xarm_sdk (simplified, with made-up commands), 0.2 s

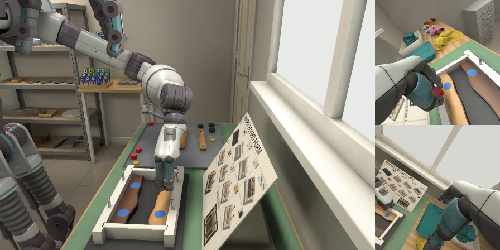R 498 -462 532, 0 0 -100, 100 0 0, 119, tips 21 -14 152, 30 130 154, 6 130 155. L 600 -207 123, -1 0 -100, -1 100 0, 18, tips 21 -38 153, 34 -75 155, 8 -77 154. Base. Camera 699 -873 561, -5 93 -36, 100 5 -1
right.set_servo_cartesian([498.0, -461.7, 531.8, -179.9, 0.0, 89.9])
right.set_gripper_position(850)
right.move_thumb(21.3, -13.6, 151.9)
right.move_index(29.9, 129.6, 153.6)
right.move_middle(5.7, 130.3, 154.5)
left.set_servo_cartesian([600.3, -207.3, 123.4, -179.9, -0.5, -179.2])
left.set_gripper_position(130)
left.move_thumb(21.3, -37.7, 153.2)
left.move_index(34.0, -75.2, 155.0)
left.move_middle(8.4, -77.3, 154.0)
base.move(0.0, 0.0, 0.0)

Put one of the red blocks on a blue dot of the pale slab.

right.set_servo_cartesian([497.6, -461.4, 532.3, -180.0, 0.0, 89.9])
right.move_thumb(21.2, -13.5, 151.9)
left.set_servo_cartesian([588.9, -239.7, 109.3, -179.8, 0.0, -180.7])
left.set_gripper_position(26)
left.move_thumb(23.2, -51.8, 149.4)
left.move_index(32.5, -67.0, 152.3)
left.move_middle(8.2, -72.7, 152.1)
base.move(-0.1, 0.1, 0.0)
